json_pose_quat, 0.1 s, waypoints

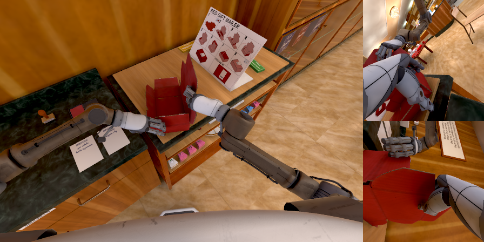R 587 -93 208, 94 20 -29, -5 90 43, 0, tips 17 43 134, 25 53 134, 4 60 136, -11 66 131. L 497 90 79, 17 -37 -91, 24 92 -32, 99, tips 9 7 133, 25 -109 136, 6 -109 135, -11 -111 131. Base. Head -6 56. Camera 122 -7 713, 55 -5 -83, -10 -100 0
{"right": {"position": [0.587, -0.093, 0.208], "rotation": [0.561, 0.103, 0.798, 0.195], "gripper": 0.000, "thumb": [0.017, 0.043, 0.134], "index": [0.025, 0.053, 0.134], "middle": [0.004, 0.060, 0.136], "ring": [-0.011, 0.066, 0.131]}, "left": {"position": [0.497, 0.090, 0.079], "rotation": [0.108, 0.102, 0.973, -0.178], "gripper": 0.099, "thumb": [0.009, 0.007, 0.133], "index": [0.025, -0.109, 0.136], "middle": [0.006, -0.109, 0.135], "ring": [-0.011, -0.111, 0.131]}, "base": [0.000, 0.000, 0.000], "head": [-0.097, 0.979]}

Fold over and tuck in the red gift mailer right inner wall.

{"right": {"position": [0.586, -0.093, 0.198], "rotation": [0.554, 0.108, 0.801, 0.202], "thumb": [0.023, 0.086, 0.108], "index": [0.019, 0.033, 0.123], "middle": [0.005, 0.045, 0.128], "ring": [-0.011, 0.062, 0.129]}, "left": {"position": [0.513, 0.085, 0.085], "rotation": [0.025, 0.141, 0.967, -0.209], "ring": [-0.012, -0.108, 0.132]}, "head": [-0.093, 0.978]}
